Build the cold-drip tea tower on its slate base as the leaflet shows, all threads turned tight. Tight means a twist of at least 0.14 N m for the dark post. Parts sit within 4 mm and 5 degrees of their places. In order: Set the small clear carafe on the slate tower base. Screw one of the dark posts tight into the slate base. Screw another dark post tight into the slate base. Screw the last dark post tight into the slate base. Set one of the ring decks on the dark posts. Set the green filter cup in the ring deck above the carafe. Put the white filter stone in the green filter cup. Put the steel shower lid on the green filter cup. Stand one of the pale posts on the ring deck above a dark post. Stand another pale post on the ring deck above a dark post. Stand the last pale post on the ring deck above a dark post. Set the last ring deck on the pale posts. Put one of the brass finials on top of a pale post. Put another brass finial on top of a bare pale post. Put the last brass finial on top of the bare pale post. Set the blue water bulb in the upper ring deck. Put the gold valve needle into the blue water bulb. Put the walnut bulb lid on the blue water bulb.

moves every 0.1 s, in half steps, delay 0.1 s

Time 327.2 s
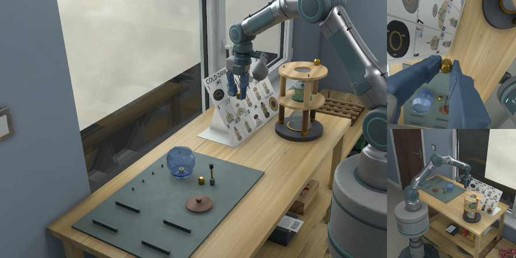C527 R545683669499600499582500443021e595580597

R586426555
R586426555
R586426555
R586428555
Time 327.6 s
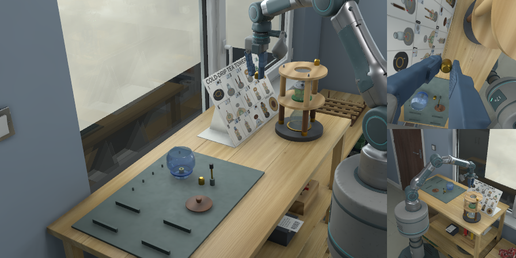C527 R561670680499600499582500443021e603577599

R586428553
R583432551
R577440548
R561470537
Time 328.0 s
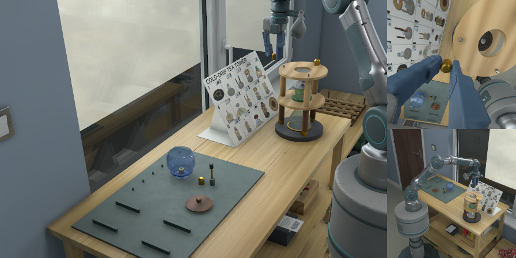C527 R579655692499600499582500443021e611577603

R540502525
R520526512
R508536501
R501526496
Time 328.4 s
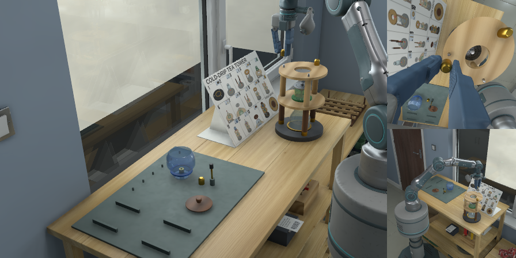C527 R586657697500600499582500443021e614580607

hold
hold
hold
hold
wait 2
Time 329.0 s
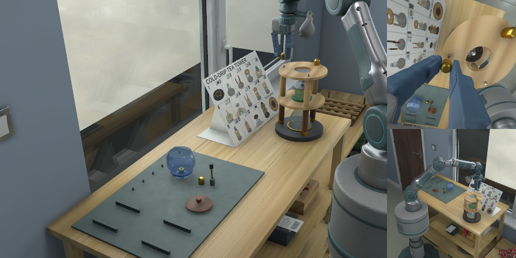C527 R586660697500600500582500443021e614580607

R499496494
hold
hold
hold
R506508501
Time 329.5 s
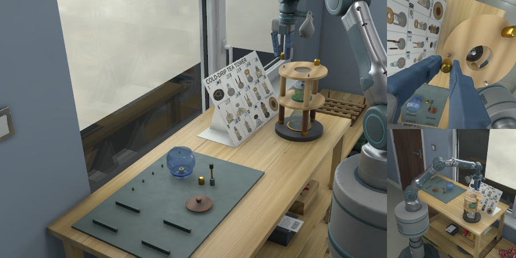C527 R586659697500600500582500443021e614580607

R509518506
R509522506
R504518503
R502516498
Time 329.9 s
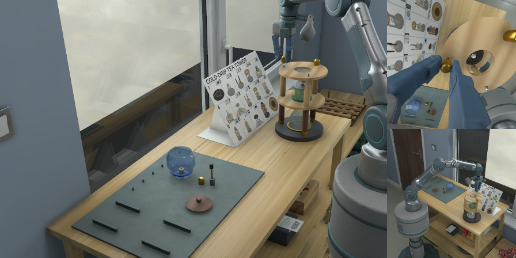C527 R587664698500600499582500443021e614581608

R501516496
R501516496
R500514498
R501508496
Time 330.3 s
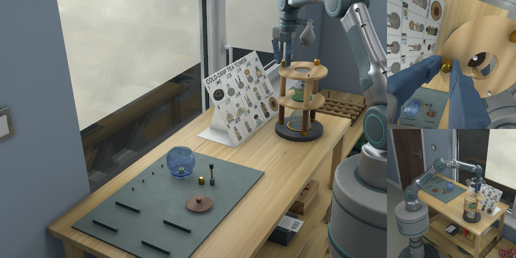C527 R587668698500600500582500443021e614582609

hold
hold
hold
R500498498500500500511
hold
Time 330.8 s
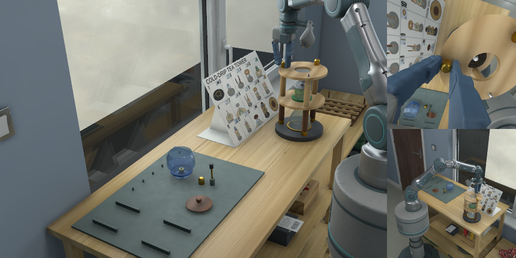C527 R587669698500600500582500443021e614582609

hold
hold
hold
R503494494
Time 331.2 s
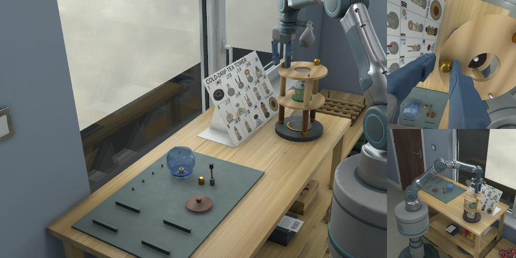C527 R587669699500600499582500443032e614582609

R505494493
hold
R503498496
hold
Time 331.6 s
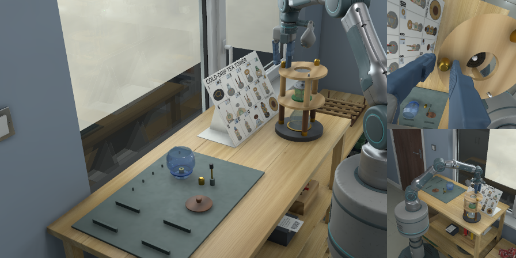C527 R588669698500600499582500443032e614581609

hold
R501472496
R499448494
R491426484
R479426470500504500504
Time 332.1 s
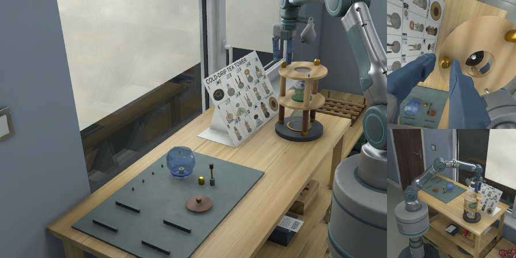C527 R588662698500600499582500443032e615580607

R458452446500514500500
R439492427500524500500
R429524417500530500500
R428542413500534500500
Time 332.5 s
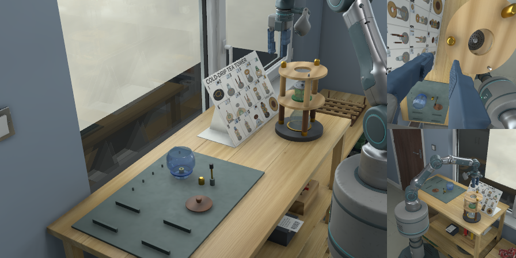C527 R580655688500600500576500436036e612574600

R428548411500536500500
R426546410500536502500
R426546410500534502500
R426548410498534502500
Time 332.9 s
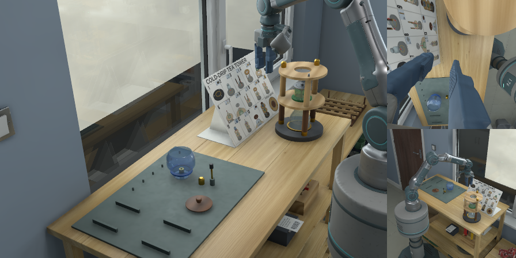C527 R564665670500600501557500418036e607569590

R426548410498536502500
R426548412500536502500
R426546410500534502500
R426548410500534502500
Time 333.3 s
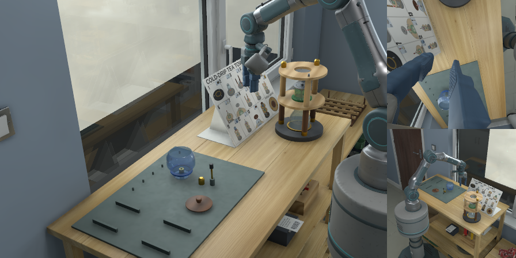C527 R546677649501600501531500405036e599569582

R426548410500536502500
R426548410498536502500
R426548412498534502500
R426548412500534502500
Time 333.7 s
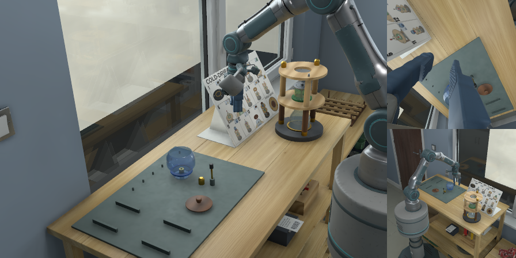C527 R530688630501600500505500400036e589571578

R426548410500536502500
R426548410500536502500
R426548412500536502500
R427548415499534504500
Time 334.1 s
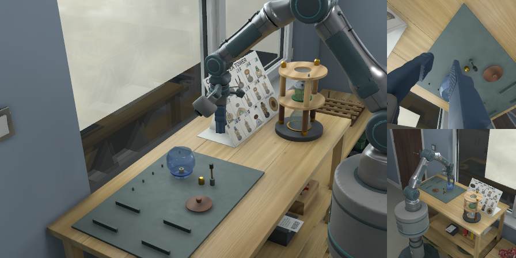C527 R515697614501600501482501402036e580575574

R433554418497534504500
R439562427498532502500
R456572448500520502500
R473576469500508502500
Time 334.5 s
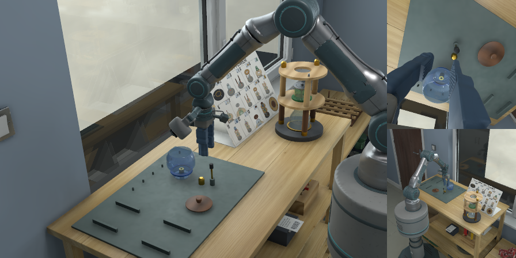C527 R501710596501600500458501409036e567583568

R490566488
R498550498
R502526502
hold
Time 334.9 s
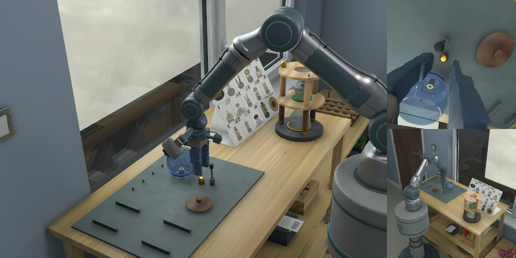C527 R497724592501600500454501411036e559591568

hold
hold
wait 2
R504496501
R504496503
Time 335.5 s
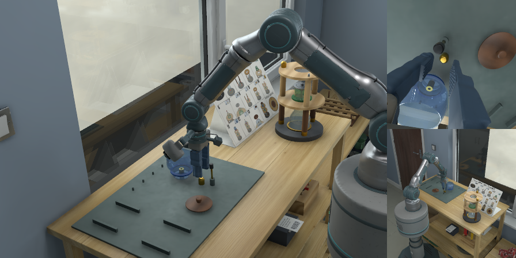C527 R497725592500600500454500411036e559592569

R504498503
hold
hold
hold
R504518503
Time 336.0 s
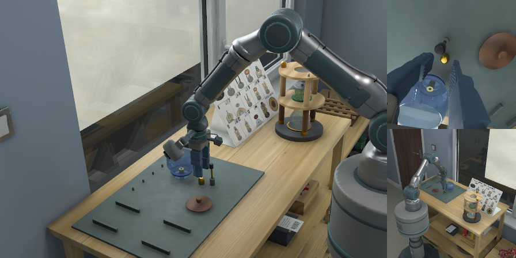C527 R497725593500600500454500411036e559592569

R505540505
R505546507
R505538505
R506520503
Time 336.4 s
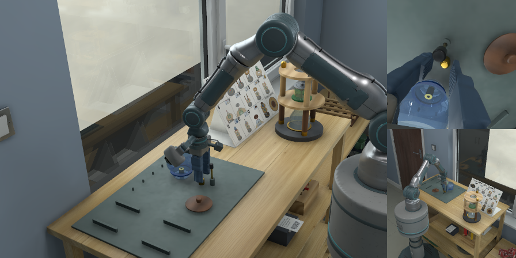C527 R497733594501600500454500411036e556597571

R506508503
hold
R502498500
R502496500500500502481
